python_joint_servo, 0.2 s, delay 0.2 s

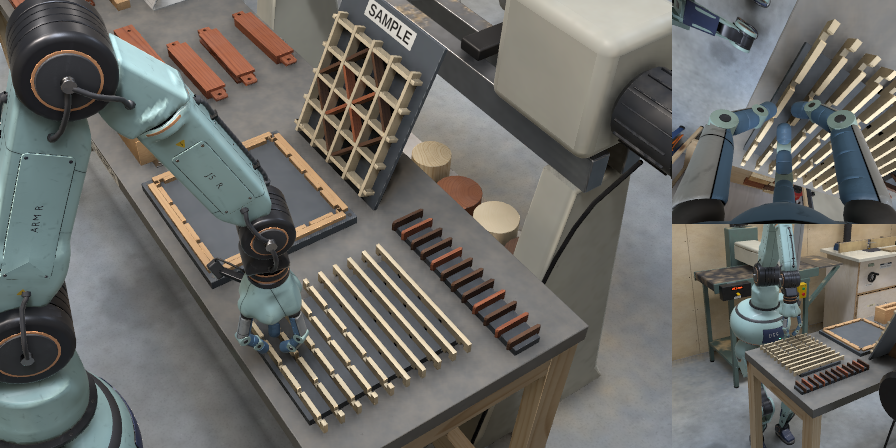R joints 13 6 139 5 27 -17, 279 -69 56, 0 0 -100, 100 -1 0, 20, tips 0 -18 147, 15 9 147, -15 9 147. Torso joints 244. Base. Camera -65 -781 1092, 38 59 -71, 84 -55 -1
arm.servo_j([0.230, 0.098, 2.421, 0.087, 0.469, -0.298])
arm.gripper.move(0.020)
arm.move_thumb(0.000, -0.018, 0.147)
arm.move_index(0.015, 0.009, 0.147)
arm.move_middle(-0.015, 0.009, 0.147)
torso.move(0.244)
base.move(0.000, 0.000, 0.000)

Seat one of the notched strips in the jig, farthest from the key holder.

arm.servo_j([0.229, 0.109, 2.424, 0.090, 0.454, -0.301])
arm.move_index(0.015, 0.009, 0.146)
arm.move_middle(-0.015, 0.009, 0.146)
